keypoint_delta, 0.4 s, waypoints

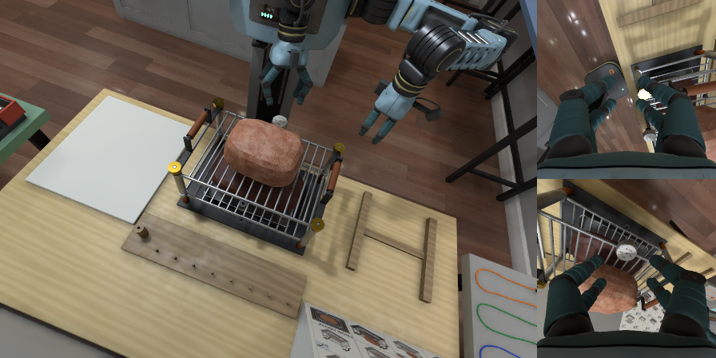R 100 472 506, 4 95 -29, 99 0 16, 59, tips 19 -38 131, 19 37 131, -19 38 131, -19 -38 131. L 322 472 422, 0 100 0, -60 0 -80, 28, tips 18 22 131, 19 -22 131, -19 -23 132, -19 22 131. Base. Camera 744, 11 87 49, 99 -13 0

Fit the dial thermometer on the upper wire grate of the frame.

R500478499495501500504501502t500500500i500500500m500501500r500500500 L500500500t500501500i500500500m500500500r500500500 B500500500
